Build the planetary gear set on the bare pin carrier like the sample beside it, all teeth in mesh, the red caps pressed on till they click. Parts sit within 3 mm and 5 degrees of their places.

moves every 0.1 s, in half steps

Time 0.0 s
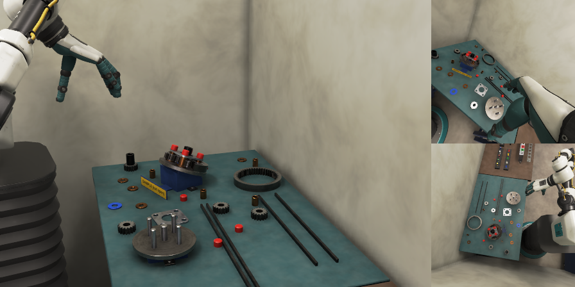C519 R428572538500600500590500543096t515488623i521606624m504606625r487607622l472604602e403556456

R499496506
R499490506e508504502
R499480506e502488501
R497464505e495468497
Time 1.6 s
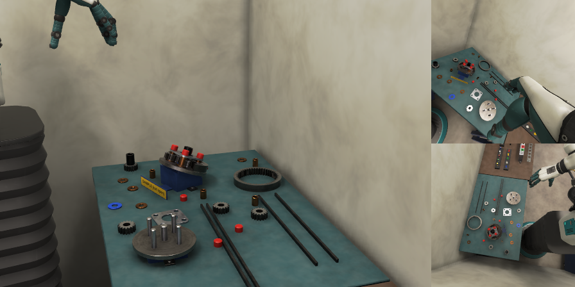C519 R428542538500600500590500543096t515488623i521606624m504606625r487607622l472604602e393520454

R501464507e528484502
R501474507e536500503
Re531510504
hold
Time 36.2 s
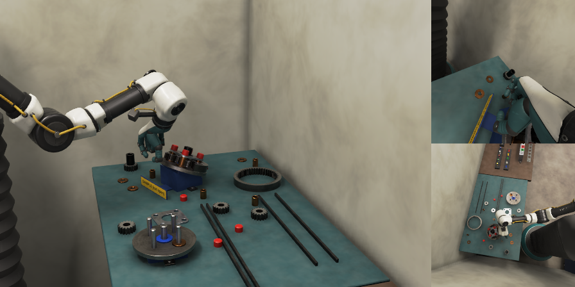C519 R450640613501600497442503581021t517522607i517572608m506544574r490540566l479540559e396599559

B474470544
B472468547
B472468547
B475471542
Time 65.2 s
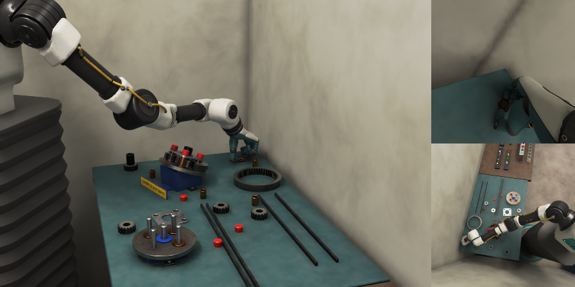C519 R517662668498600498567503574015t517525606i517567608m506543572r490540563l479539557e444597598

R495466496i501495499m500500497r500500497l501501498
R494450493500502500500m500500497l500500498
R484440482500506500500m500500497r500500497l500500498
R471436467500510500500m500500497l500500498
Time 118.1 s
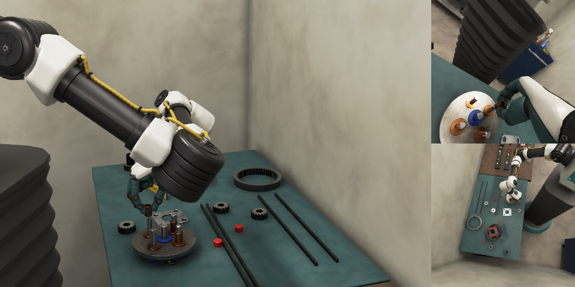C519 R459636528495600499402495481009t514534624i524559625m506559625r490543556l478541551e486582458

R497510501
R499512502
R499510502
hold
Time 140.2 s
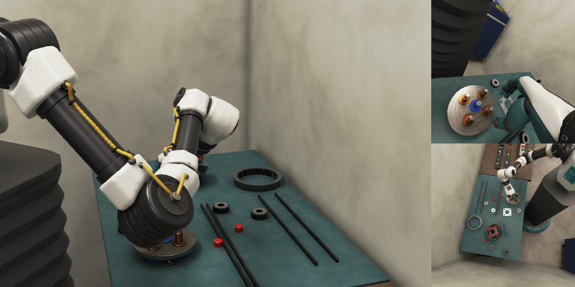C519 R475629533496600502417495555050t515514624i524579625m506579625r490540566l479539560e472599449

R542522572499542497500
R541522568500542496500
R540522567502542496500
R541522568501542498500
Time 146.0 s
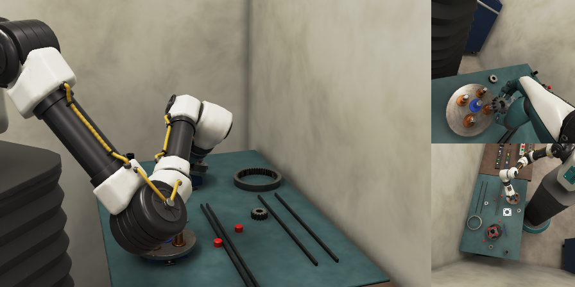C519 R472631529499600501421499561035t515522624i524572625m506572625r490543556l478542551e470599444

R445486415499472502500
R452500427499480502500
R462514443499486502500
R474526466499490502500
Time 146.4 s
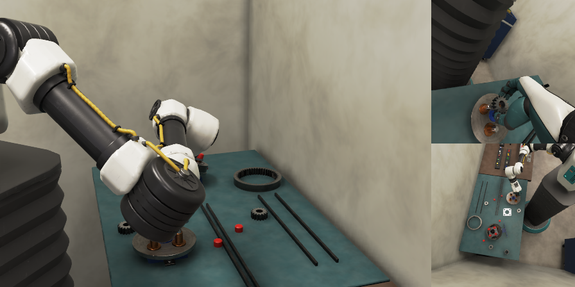C519 R464632515499600501414498551035t515522624i524572625m506572625r490543556l478542551e478583428

R486530483
R494522495500496500500
R498508499500498500500
hold
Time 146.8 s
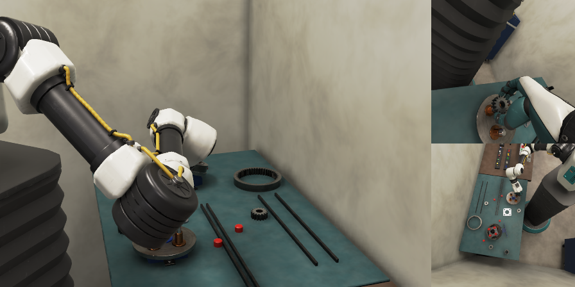C519 R463636514498600501413498548035t515522624i524572625m506572625r490543556l478542551e476585426

hold
R498498504
hold
hold
R500506504
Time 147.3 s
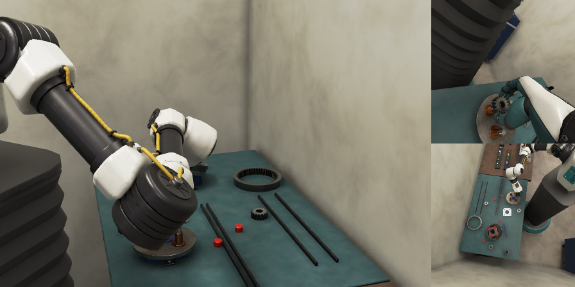C519 R463636514498600501413498549035t515522624i524572625m506572625r490543556l478542551e476585426

R501514507500502500500
R499524506
R498528504
R499524502
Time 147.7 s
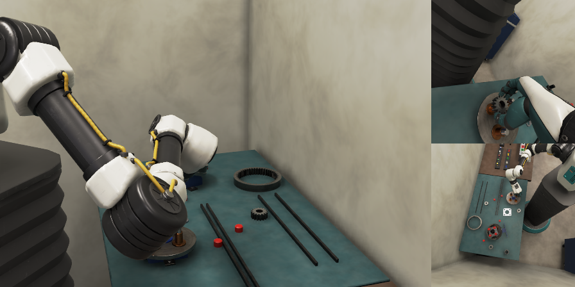C519 R463640514498600501413498549035t514522624i524572625m506572625r490543556l478542551e471591428

R499514502
R499508502
R497508503
hold
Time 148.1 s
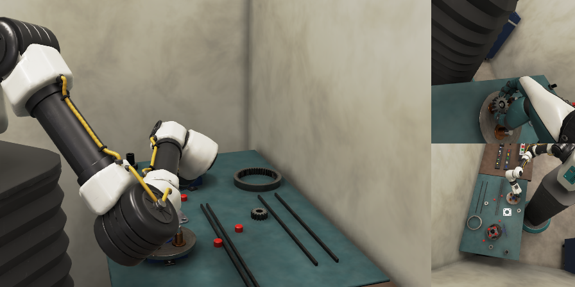C519 R463643514498600501413498549035t514522624i524572625m506572625r490543556l478542551e468594428

hold
R499498502
hold
hold
R498510504
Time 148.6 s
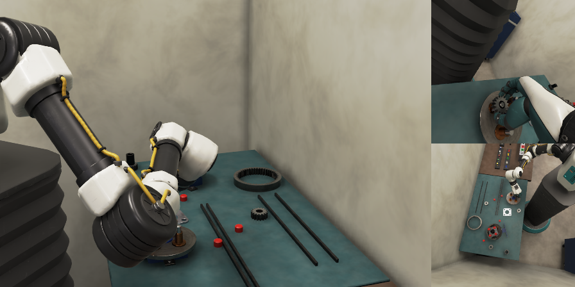C519 R463643514498600501413498549035t514522624i524572625m506572625r490543556l478542551e468594428

R499522502
R497526501
R497522501
R498512504
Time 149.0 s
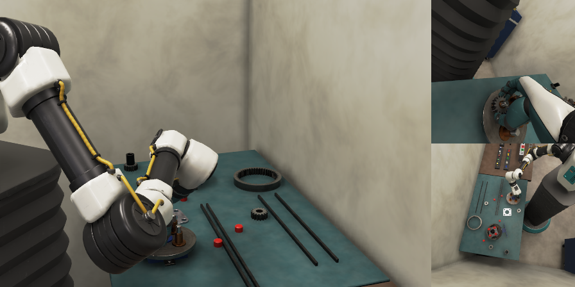C519 R463648514498600501413498549035t514522624i524572625m506572625r490543556l478542551e464598429

R498504504
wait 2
Rt501508499i499496500m500496499
Rt501500500i500499500m500499500
Rt500498500i500502500m500502500
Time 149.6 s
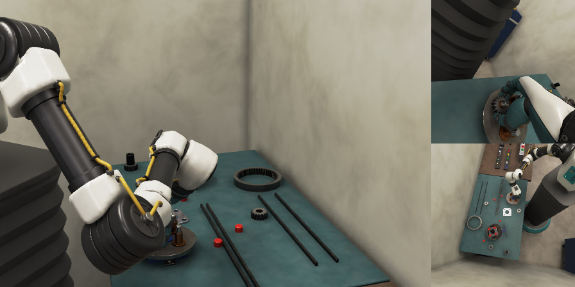C519 R463648514498600501413498549037t515520625i524572625m506572626r490543556l478542551e463599430

Rt500496500i500504500m500504500
R499500502i500504500m500504500
hold
Ri500501500r500499504l501498502
Rl500499503
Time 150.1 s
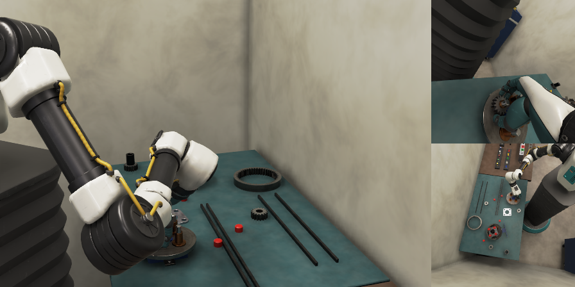C519 R463649514498600501413498549044t515517625i524577625m506576626r490543557l478542551e463599430

R499486502m501501500r500498507l501498506
R499466502l500499504
R502444505500502500500i499500500r500501503
R508428510500506500500r500500502l500500502
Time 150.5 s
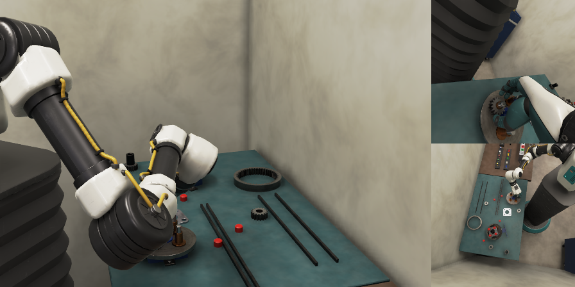C519 R463643515498600501413498550045t515517625i524577625m506577626r490541563l478540557e468594428

R530432529500512500500r500500502
R560454552500522500500r500499502
R580482570500532500500l500500501
R583500574500538500500
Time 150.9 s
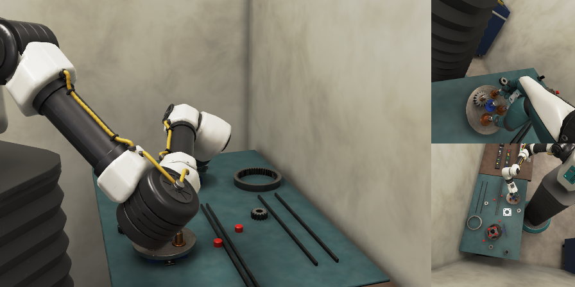C519 R473634522498600501421498561045t515517625i523577625m507577626r490541565l478540558e476590433

R575508568500540500500
R568510558500542500500l501500501
R560510552501542498500
R555510548501542498500l501499501
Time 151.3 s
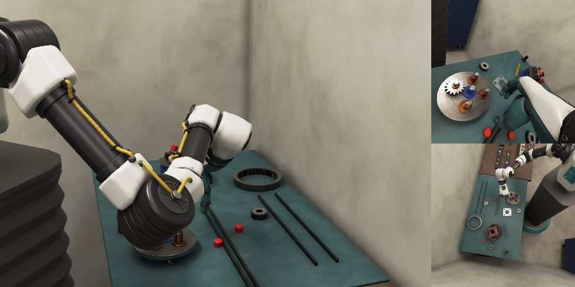C519 R487636534498600502440498580045t515517625i523577625m507577626r490540566l479540559e473597444

R552510546501542498500
R552508544501544498500
R554508545501544498500
R553508547501542498500
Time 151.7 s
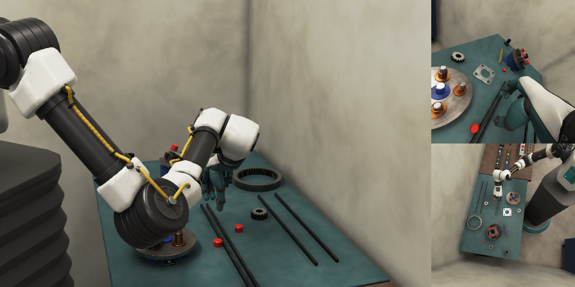C519 R498638543499600502465497594045t515517625i523577625m507577626r490540566l479539560e471601452

R556510550501542498500
R562510553501542498500
R568512558499540497500
R573514560499538497500
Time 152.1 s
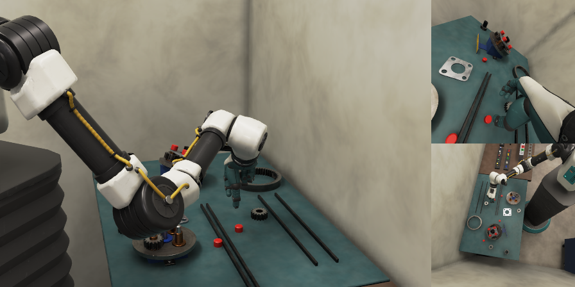C519 R510641553499600502492498600045t515517625i523577625m507577626r490540566l479539560e468604465

R570516559501532498500
R562518553501524498500
R548522540501518498500
R532524526501512498500
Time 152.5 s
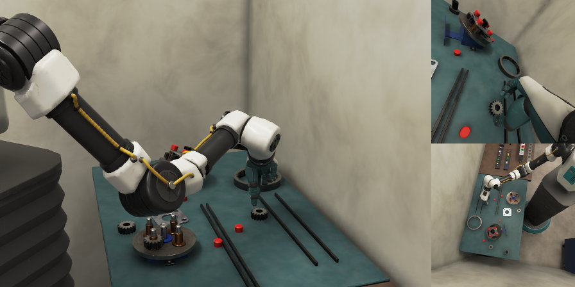C519 R522645563500600502509498600045t515517625i523577625m507577626r490540566l479539560e468602480

R517522515501508498500
hold
hold
hold
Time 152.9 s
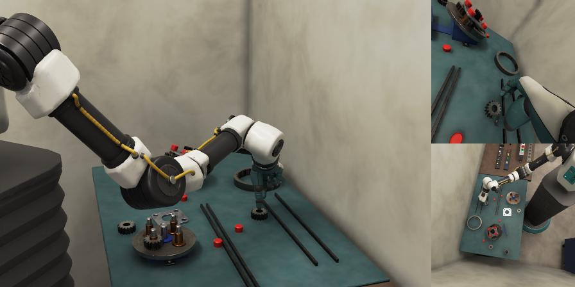C519 R525648565500600503513497599045t515517625i523577625m507577626r490540566l479539560e468601483

R495512496t500497500i500503500m500502500
R494528493499498497500
R494536493t500498500
R497528497
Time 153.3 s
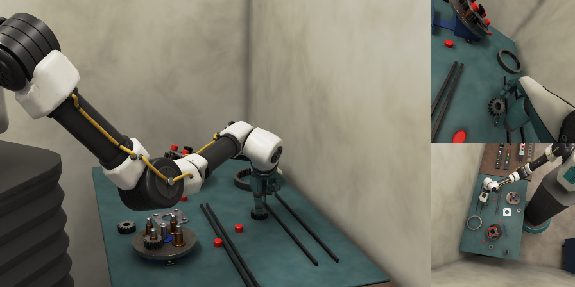C519 R525653564501600502512498599050t515514625i523579625m507579626r490540566l479539560e467602483

R498520499
R498514499
hold
hold
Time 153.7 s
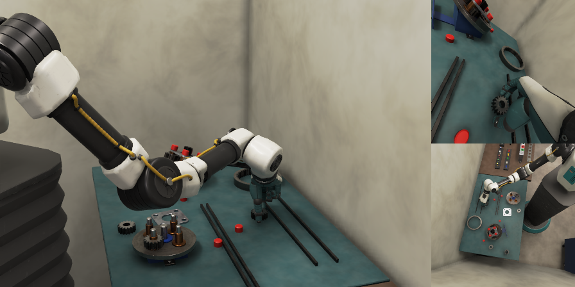C519 R525657564501600502512498599050t515514625i523579625m507579626r490540566l479539560e466602484

hold
Rt500506500i500495500m500495500
hold
Ri500495500m500494500
Rt500505500i500495500m500494500
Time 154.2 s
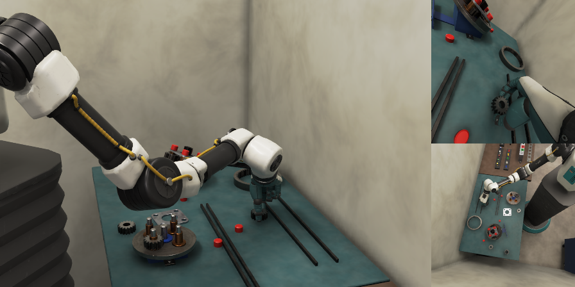C519 R525657564501600502512498599040t515519625i523575625m507575626r490540566l479539560e466602484

Rt500499500i500495500m500499500
Rt500502499i500499500m500498499
Rt501510498i500498499m500496498r500500499l500501498
Rt501514497i500497499m500494498r500500497l500500497
R498494499t501513498i499495499l501500497
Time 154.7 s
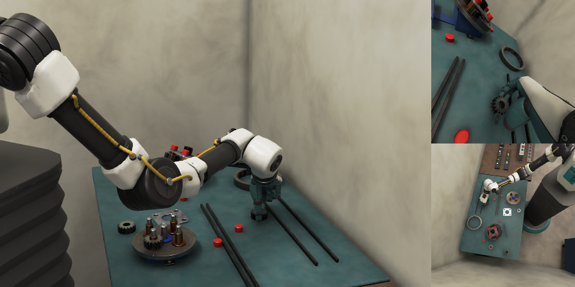C519 R525657564501600502512498599037t515521624i524573625m506572625r490540564l479539558e466602484

R496482500i499494499m500494498r500500497l501500497
R494466499500498500500r500500497
R484450492500492500500l500500498
R471442482500484500500i499494499m500494499r500500497l500500498
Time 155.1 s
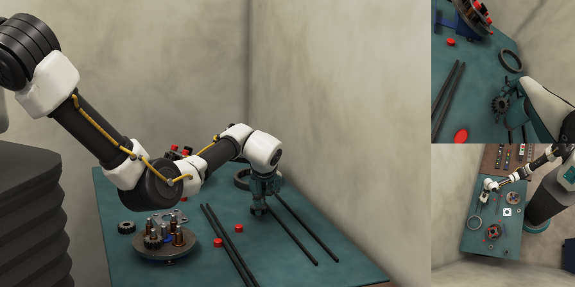C519 R524652564501600502510498599036t515521624i524573625m506572625r490540561l479539555e467602482

R450444470500474500500t501513498i499493499m500493499l500500498
R437454460500468500500t501515497i499492499m500492498r500501497l500501498
R433464460499464502500t501517496l500501498
R436472462499462502500
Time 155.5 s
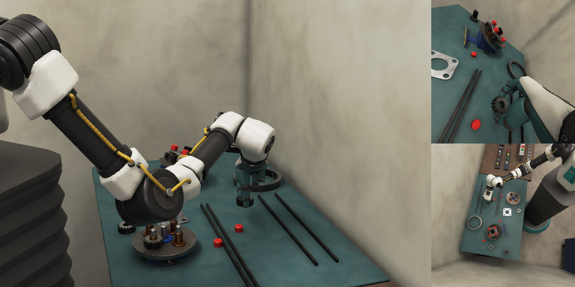C519 R514644557501600502491498600036t515522624i524572625m506572625r490541558l479540553e467604472

R443478467499460502500r499501499l500501499
R446482469499460502500i498492498r499501499l500501499
R450482470499460502500
R452484471499460502500
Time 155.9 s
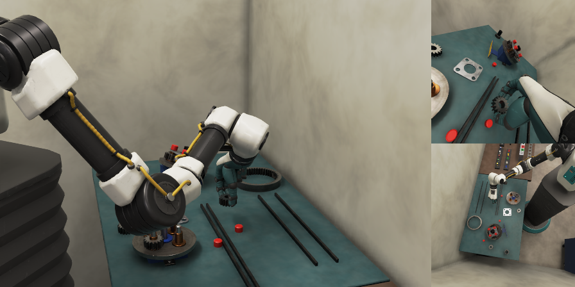C519 R504640551500600502466498594035t515522624i524572625m506572625r490542557l478541551e469603464

R454484472500460500500r500501499
R455484473500460500500
R453484474499460502500
R452484471499460502500
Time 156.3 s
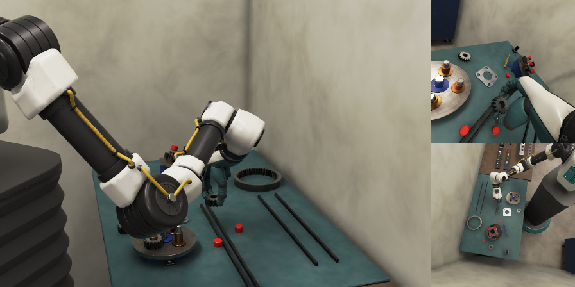C519 R495638546500600502442498582035t515522624i524572625m506572625r490542556l478541551e470603461

R448482469499462502500
R444482468500462500500
R439482465500464500500
R436484462499466502500
